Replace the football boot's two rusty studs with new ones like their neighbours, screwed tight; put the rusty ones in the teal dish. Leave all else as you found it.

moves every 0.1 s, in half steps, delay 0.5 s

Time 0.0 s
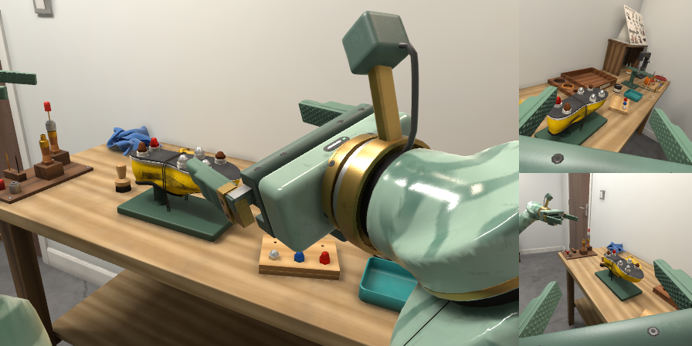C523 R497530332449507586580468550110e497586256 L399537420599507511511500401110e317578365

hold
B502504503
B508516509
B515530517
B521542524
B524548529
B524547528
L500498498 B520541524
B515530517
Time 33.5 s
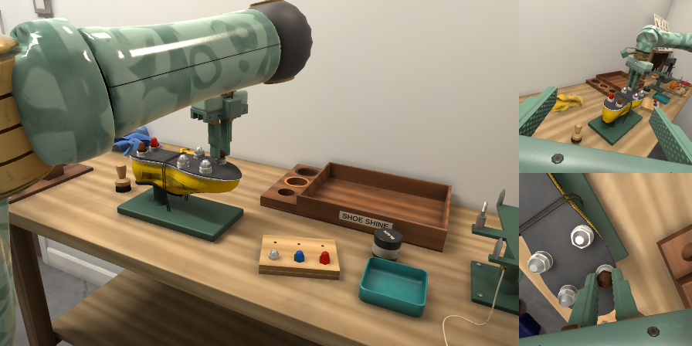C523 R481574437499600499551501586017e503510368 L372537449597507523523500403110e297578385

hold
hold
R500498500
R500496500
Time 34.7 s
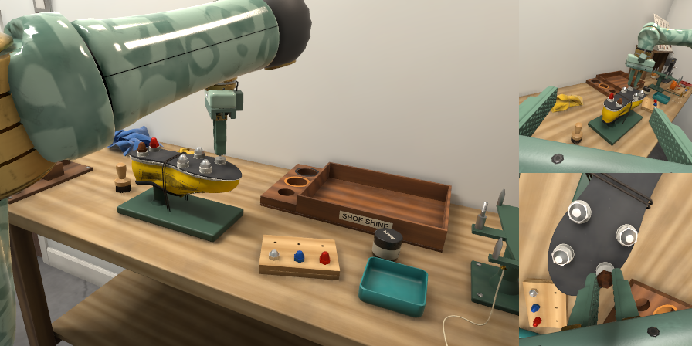C523 R481570437500600500479500598017e504506366 L371537449597507523523500403110e297578385

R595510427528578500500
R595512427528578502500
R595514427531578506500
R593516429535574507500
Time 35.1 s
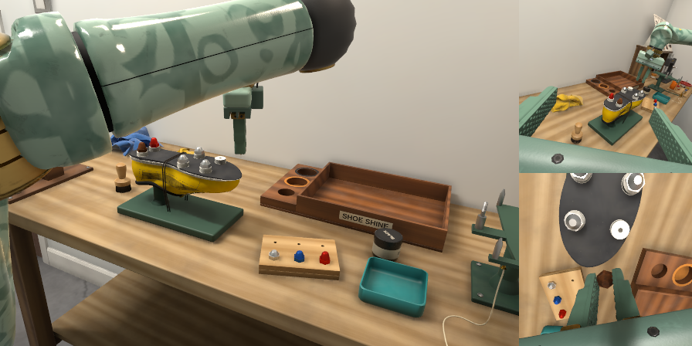C523 R497568425506599511516489598017e517507347 L372537449597507522523500403110e297578385

R591520429537574509500
R591522429539572513500
R591526429539570515500
R589532429541570517500
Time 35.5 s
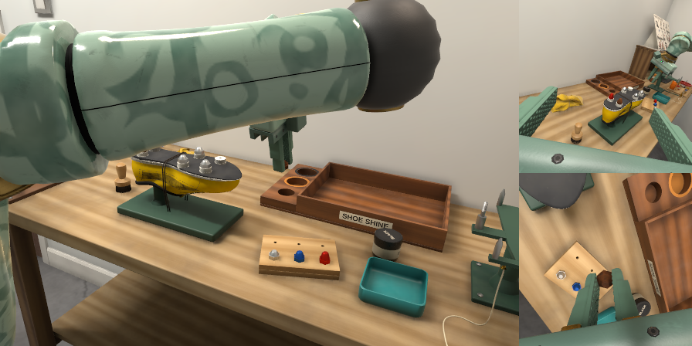C523 R517570410517596524566471569017e526513323 L371537449597507522523500403110e297578385

R587542431544568521500
R582548436546564523500
R566556449544556521500
R547558462538548519500
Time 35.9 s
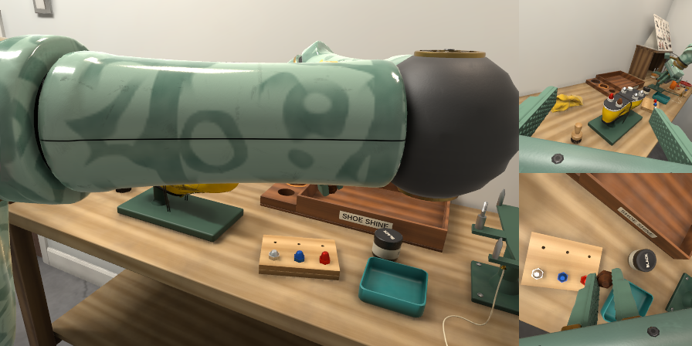C523 R536574395526589538592466517017e525521299 L371537449597507522523500403110e297578385

R527548480527534514500
R512532493517520509500
R500516500508508505500
R498506500
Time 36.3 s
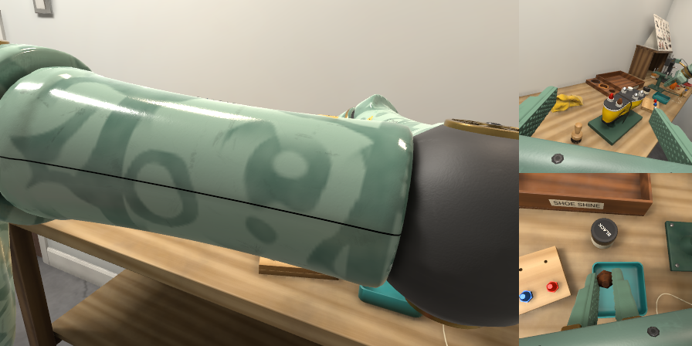C523 R554584381535579550591484462017e521525283 L371537449597507523523500403110e297578385

hold
hold
R505508510
R511520517
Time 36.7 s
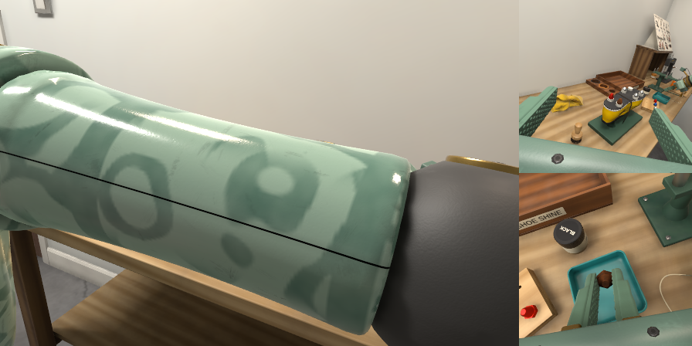C523 R559593378539573555581500442017e520527281 L371537449597507523523500403110e297578385

R514530521
R511534519
R507542512e508512527
R502546504
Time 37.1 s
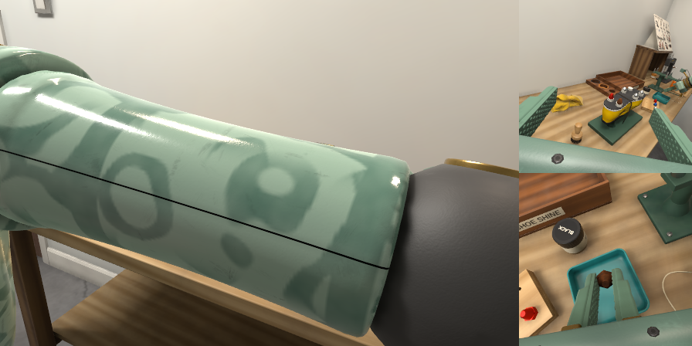C523 R559593378539573556581501442017e520528282 L371537449597507523523500403110e297578385

R500534500
R498522498500500500510
R500506498500500500508
R500502498
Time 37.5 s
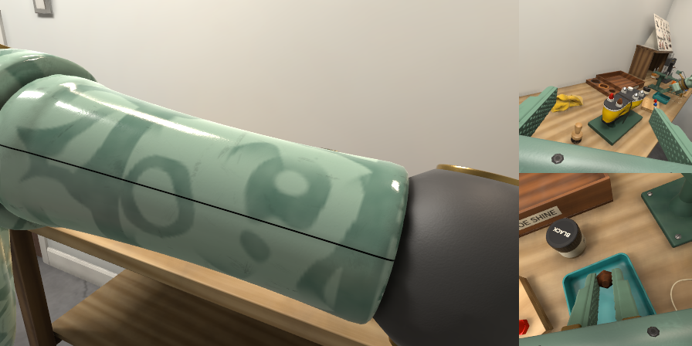C523 R562602382539574555581501442017e522531288 L371537449597507523523500403110e297578385

hold
hold
hold
R498490498
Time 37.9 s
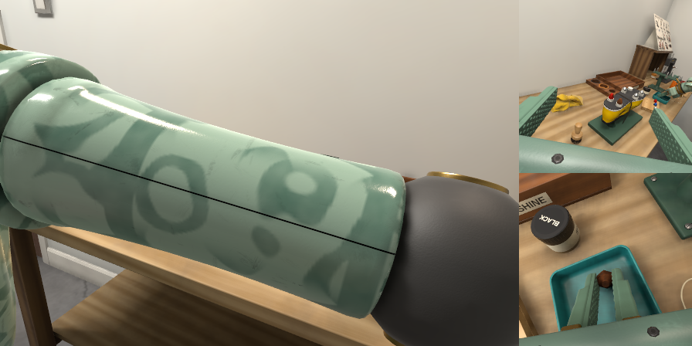C523 R562607382539573556581501442026e522532290 L371537449597507523523500403110e297578385

R498480498
R496462494
R490448495496496498500
R460440507479478491500
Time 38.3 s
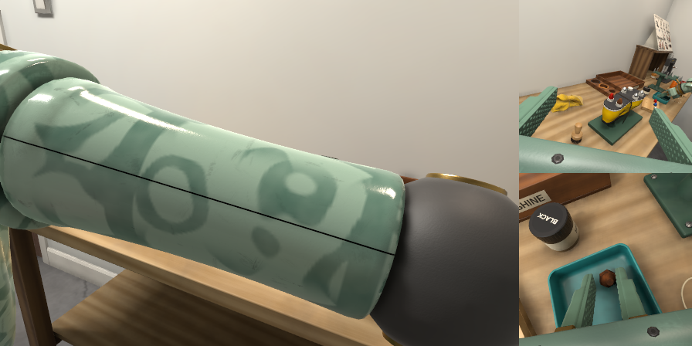C523 R562607382539573555581501442025e522532290 L371537449597507523523500403110e297578385

R427442519461458489503
R402456527451440488500
R390472530447428490500e516480549
R386486530445420492500e519476571
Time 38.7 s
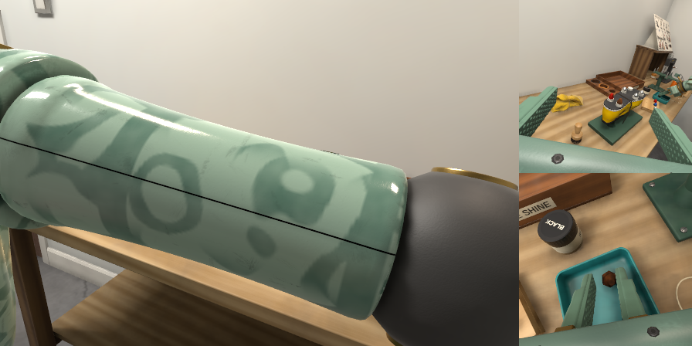C523 R560598381539575554583498444025e522530287 L372537449597507523523500403110e297578385

R384492529446416496500
R384500527448412500500
R391504524452412502500
R405510521458418505500
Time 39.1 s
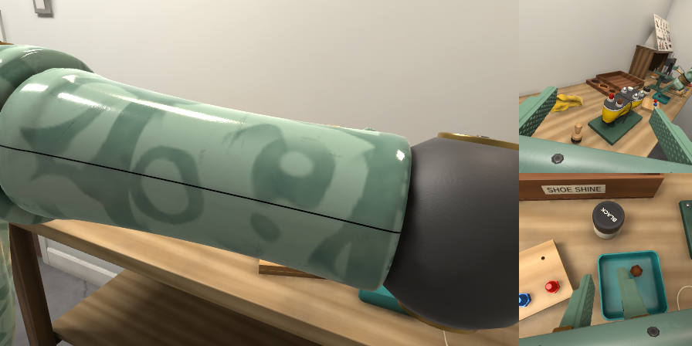C523 R543590386526587543596480483028e524526292 L371537449597507523523500403110e297578385

R423516518464430507500
R451518510474450506500
R474516504486468505500
R490510499494486502500
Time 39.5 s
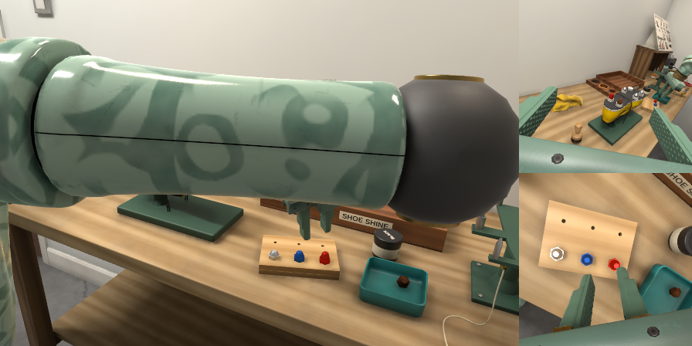C523 R519590391508598519586484549028e527521311 L372537449597507523523500403110e297578385

hold
R500498500500500500500
R500498500
R500502500
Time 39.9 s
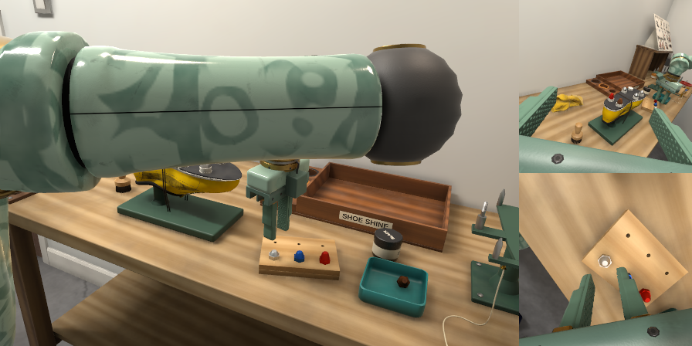C523 R508593394500600501560499580028e526519325 L371537449597507523523500403110e297578385

R500512502
R502522504500498500500
R504528504
R504534502
R502536502
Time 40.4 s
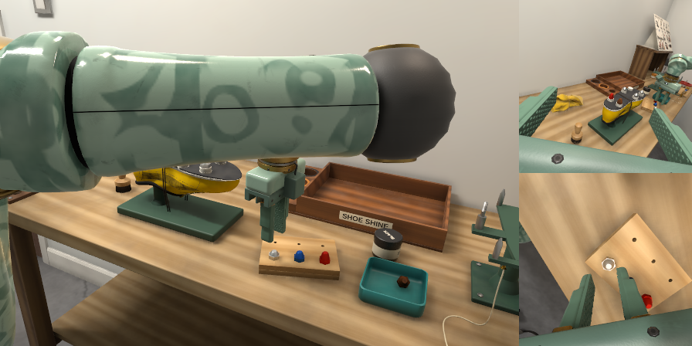C523 R507594394499600500559500581028e525520326 L371537449597507523523500403110e297578385

R500532500
R500522500
R500514498500500498472
hold
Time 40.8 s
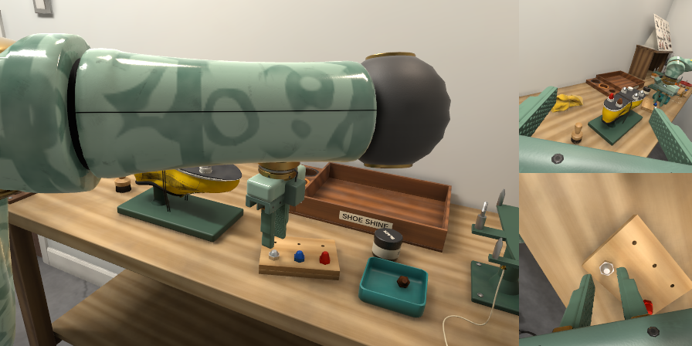C523 R508599394499600500558501582028e525523327 L371537449597507523523500403110e297578385

hold
hold
hold
hold
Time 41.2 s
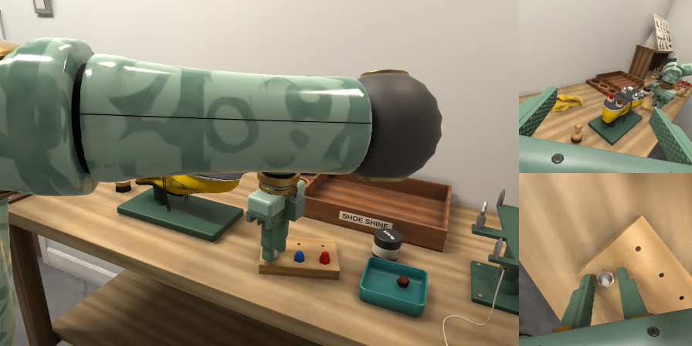C523 R508605395499600500558500582028e525525328 L371537449597507523523500403110e297578385

R500490500
R500478500500498500500
R498454502500488500500
R494430504500476500500
R487406519500454500500
R476396534500436500500
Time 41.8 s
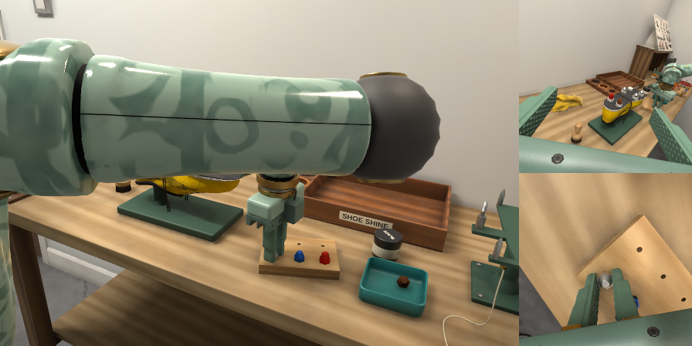C523 R508605395500600500558500581017e525525328 L371537449597507523523500403110e297578385

R464400553498428500500
R455410567498426500500
R448424580500426500500
R444436588500426498500
